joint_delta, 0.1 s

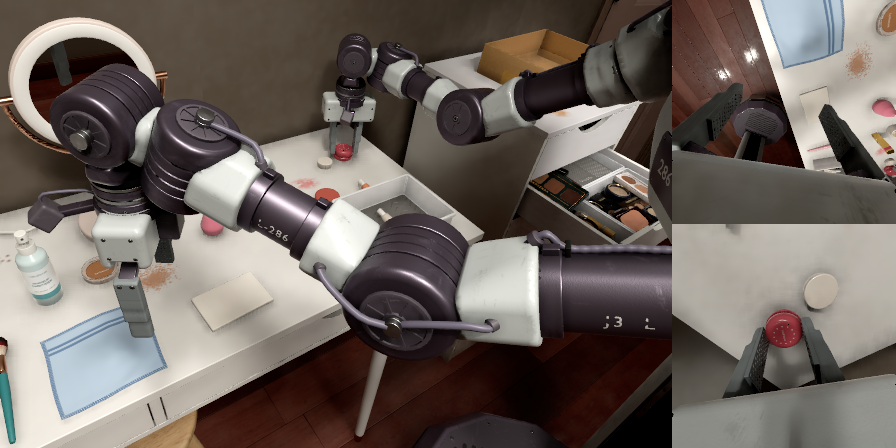R joints 40 22 38 55 -50 -103 -104, 538 -506 768, 0 0 -100, 94 35 0, 43. L joints 60 -8 -10 51 11 -112 16, 678 103 917, 0 0 -100, 24 -97 0, 104. Torso joints 709. Camera 434 435 1359, 8 -75 -65, -98 -18 9

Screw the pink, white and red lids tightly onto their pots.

R498503496494502509500489 L501499500497500501500500
